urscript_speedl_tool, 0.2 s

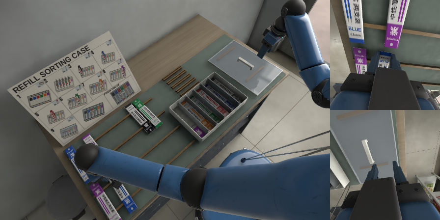R 419 721 689, -7 99 8, 76 0 65, 44. L -244 796 169, 0 100 0, 79 0 62, 33. Base. Camera 830, -4 87 48, 100 5 0

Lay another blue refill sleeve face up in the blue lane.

speedl(in_tool([0.000, 0.000, 0.000, 0.00, 0.00, 0.00]), a=5) # right
rq_move(136) # right
speedl(in_tool([0.001, 0.010, -0.074, 0.00, 0.00, 0.00]), a=5) # left
rq_move(255) # left
set_base([0.000, 0.000, 0.00])
